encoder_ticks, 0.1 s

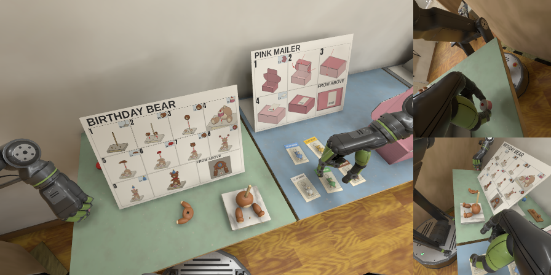R joints 28 74 -33 100 119 -86 -50, 319 -324 164, -41 11 -91, 26 97 0, 28, tips 15 17 125, 15 77 125, 7 43 74, -10 41 66, -21 39 59. L joints 81 81 -115 107 113 -68 -133, 272 355 44, 17 -8 -98, 79 60 8, 7, tips 15 -31 124, 15 -63 125, 7 -44 66, -10 -40 59, -21 -40 53. Torso joints 468. Base. Head 0 53. Camera 95 0 628, 60 0 -80, 0 -100 0
2368,2894,1671,3185,3403,1065,1474,28,15,17,125,15,77,125,7,43,74,-10,41,66,-21,39,59,2965,2966,742,3262,3336,1274,534,7,15,-31,124,15,-63,125,7,-44,66,-10,-40,59,-21,-40,53,468,0,0,2048,2048,2654

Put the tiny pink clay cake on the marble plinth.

2369,2893,1671,3184,3403,1065,1474,28,15,17,125,15,77,125,7,43,74,-10,41,66,-21,39,59,2969,2969,745,3265,3337,1267,537,0,16,-42,120,17,-51,122,7,-45,64,-10,-41,57,-21,-41,51,468,0,0,2048,2048,2654
